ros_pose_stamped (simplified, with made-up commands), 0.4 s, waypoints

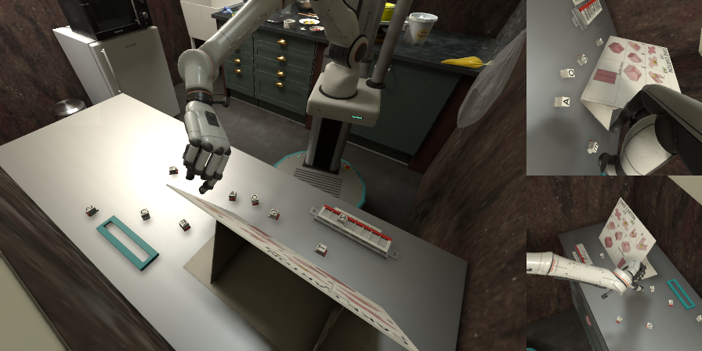R 796 -274 108, 54 -25 -80, 47 88 4, 24, tips 21 34 176, 22 99 178, 9 61 105, -14 57 94, -30 55 84. Base. Camera 1152 39 585, -65 -24 -72, -34 94 1
pose: {position: {x: 0.7960, y: -0.2742, z: 0.1080}, orientation: {x: 0.239, y: 0.919, z: -0.057, w: 0.309}}
gripper: {position: 0.0243}
thumb: {thumb_x: 0.0215, thumb_y: 0.0344, thumb_z: 0.1763}
index: {index_x: 0.0217, index_y: 0.0987, index_z: 0.1781}
middle: {middle_x: 0.0092, middle_y: 0.0614, middle_z: 0.1049}
ring: {ring_x: -0.0138, ring_y: 0.0570, ring_z: 0.0937}
little: {little_x: -0.0302, little_y: 0.0554, little_z: 0.0844}
base: {forward: 0.0000, left: 0.0000, turn_left: 0.000}

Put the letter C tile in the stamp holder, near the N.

pose: {position: {x: 0.8786, y: -0.4053, z: 0.0655}, orientation: {x: 0.292, y: 0.881, z: -0.103, w: 0.358}}
gripper: {position: 0.0239}
thumb: {thumb_x: 0.0215, thumb_y: 0.0342, thumb_z: 0.1763}
index: {index_x: 0.0218, index_y: 0.0986, index_z: 0.1781}
middle: {middle_x: 0.0091, middle_y: 0.0614, middle_z: 0.1046}
ring: {ring_x: -0.0139, ring_y: 0.0571, ring_z: 0.0930}
little: {little_x: -0.0300, little_y: 0.0554, little_z: 0.0844}
